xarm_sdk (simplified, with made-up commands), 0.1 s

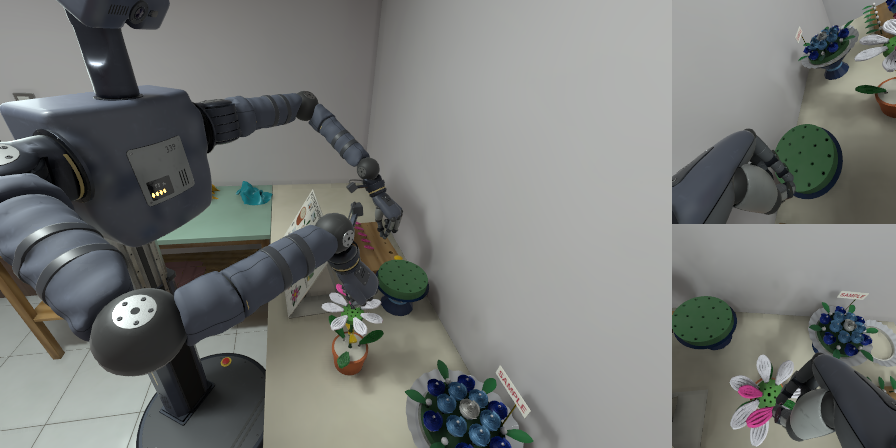R 520 85 295, -40 26 -88, 92 11 -39, 0, tips 15 40 123, 17 54 124, 7 44 66, -10 42 59, -22 41 54. L 520 420 251, 0 0 -100, -94 34 0, 0, tips 15 -40 124, 17 -52 125, 6 -44 70, -10 -41 63, -21 -39 57. Base. Camera 664 -408 802, -30 79 -53, 92 38 5
right.set_servo_cartesian([519.9, 84.6, 294.9, -156.3, -16.4, 89.8])
right.set_gripper_position(0)
right.move_thumb(15.3, 39.6, 123.2)
right.move_index(16.5, 54.3, 124.2)
right.move_middle(6.8, 44.0, 66.3)
right.move_ring(-10.3, 41.5, 58.8)
right.move_little(-21.7, 41.1, 53.6)
left.set_servo_cartesian([519.9, 420.1, 251.0, 179.9, -0.1, -110.0])
left.set_gripper_position(0)
left.move_thumb(14.6, -40.0, 123.9)
left.move_index(17.2, -51.6, 125.5)
left.move_middle(6.5, -43.7, 70.5)
left.move_ring(-10.0, -41.0, 62.7)
left.move_little(-21.1, -39.3, 56.9)
base.move(0.0, 0.0, 0.0)

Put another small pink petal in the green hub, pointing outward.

right.set_servo_cartesian([523.9, 69.2, 335.3, -161.3, -17.8, 93.3])
right.move_thumb(15.5, 42.2, 122.3)
right.move_index(17.3, 51.8, 123.6)
right.move_middle(6.7, 44.0, 66.2)
right.move_ring(-10.5, 41.8, 58.4)
right.move_little(-20.9, 40.2, 54.3)
left.set_servo_cartesian([519.7, 419.8, 251.2, 179.9, -0.1, -110.0])
left.set_gripper_position(1)
left.move_thumb(15.5, -43.2, 122.7)
left.move_index(17.2, -48.4, 124.3)
left.move_middle(6.5, -43.7, 71.1)
left.move_ring(-10.1, -41.3, 62.7)
left.move_little(-20.7, -39.3, 56.8)
